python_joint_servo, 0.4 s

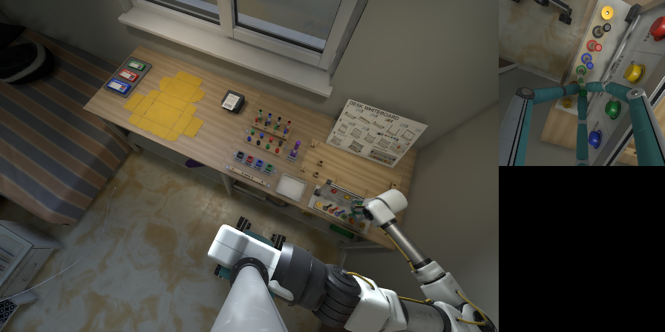R joints 33 78 -59 128 65 -76 59, 396 -371 174, 2 2 -100, 99 -15 2, 8, tips 0 -9 200, 10 6 201, -9 6 200. Torso joints 499. Base. Camera 25 12 1252, 33 16 -93, 42 -91 -1
arm.servo_j([0.574, 1.355, -1.034, 2.236, 1.127, -1.319, 1.028])
arm.gripper.move(0.008)
arm.move_thumb(0.000, -0.009, 0.200)
arm.move_index(0.010, 0.006, 0.201)
arm.move_middle(-0.009, 0.006, 0.200)
torso.move(0.499)
base.move(0.000, 0.000, 0.000)

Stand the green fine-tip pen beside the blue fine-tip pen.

arm.servo_j([0.544, 1.338, -1.051, 2.212, 1.084, -1.279, 1.052])
arm.gripper.move(0.000)
arm.move_thumb(0.000, -0.002, 0.197)
arm.move_index(0.003, 0.000, 0.198)
arm.move_middle(-0.002, 0.000, 0.197)
